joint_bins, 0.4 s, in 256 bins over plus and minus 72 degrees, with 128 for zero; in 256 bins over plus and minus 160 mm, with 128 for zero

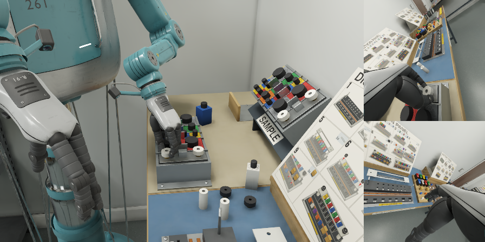R joints 31 26 -17 109 23 -93 23, 507 -253 273, 0 0 -100, 100 0 0, 96, tips 15 -12 123, 21 106 124, 4 106 125. L joints 18 29 -61 113 -3 -74 58, 356 91 85, 0 1 -100, -99 15 0, 10, tips 15 -30 124, 15 -66 125, 7 -43 68. Torso joints 503. Base. Camera 814 -390 512, -57 68 -46, 77 64 -1

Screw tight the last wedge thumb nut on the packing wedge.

128 128 128 128 128 128 128 255 128 128 128 128 128 128 128 128 128 160 147 104 118 197 176 49 0 128 128 128 128 128 128 128 128 125 128 128 128 128
